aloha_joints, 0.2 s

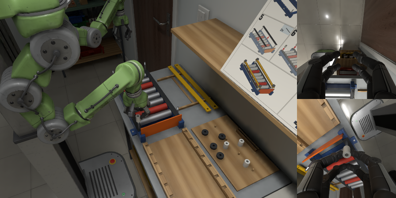R joints 1 -49 46 123 131 149 -26, 295 -152 138, 12 20 -97, -86 51 0, 14, tips 18 -14 146, 18 16 146, -18 6 143, -18 -6 143. L joints 40 7 44 67 72 -162 -148, 433 493 151, 0 0 -100, 100 -1 0, 31, tips 18 23 147, 18 -23 147, -18 -23 147, -18 23 147. Torso joints 774. Base. Camera 118 -758 799, 25 69 -68, 92 -39 -5
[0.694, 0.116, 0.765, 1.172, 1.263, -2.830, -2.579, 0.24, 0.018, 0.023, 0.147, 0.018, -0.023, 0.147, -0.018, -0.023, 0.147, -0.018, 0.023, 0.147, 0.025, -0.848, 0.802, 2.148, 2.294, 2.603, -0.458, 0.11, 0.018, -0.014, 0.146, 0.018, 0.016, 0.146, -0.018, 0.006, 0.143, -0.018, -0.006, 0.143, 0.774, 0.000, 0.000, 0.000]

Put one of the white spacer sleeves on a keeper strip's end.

[0.694, 0.116, 0.765, 1.173, 1.263, -2.830, -2.579, 0.24, 0.018, 0.024, 0.147, 0.018, -0.023, 0.147, -0.018, -0.023, 0.147, -0.018, 0.023, 0.147, 0.021, -0.843, 0.791, 2.151, 2.299, 2.595, -0.450, 0.00, 0.018, -0.004, 0.142, 0.018, 0.001, 0.140, -0.018, 0.000, 0.140, -0.018, 0.000, 0.140, 0.774, 0.000, 0.000, 0.000]
